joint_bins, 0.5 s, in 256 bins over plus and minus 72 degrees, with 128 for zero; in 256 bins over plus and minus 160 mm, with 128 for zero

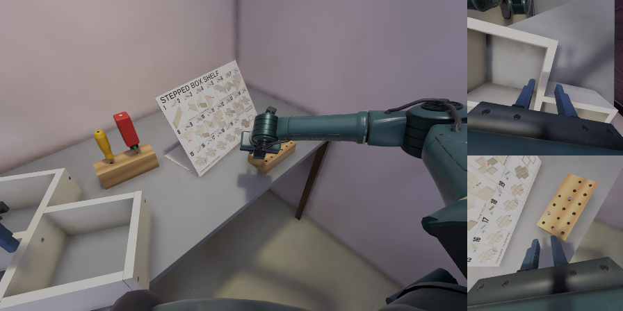R joints 76 50 -96 94 -136 64 87, 582 -303 111, 53 -20 -82, -44 -89 -7, 23. L joints 108 58 -120 101 -82 76 -150, 449 314 177, -5 1 -100, 16 99 0, 40. Torso joints 406. Base. Head -22 42. Camera 107 -31 580, 69 -28 -67, -37 -93 0

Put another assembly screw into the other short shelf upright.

126 129 125 99 119 105 115 53 128 128 128 128 128 128 128 92 129 128 128 128 128 128
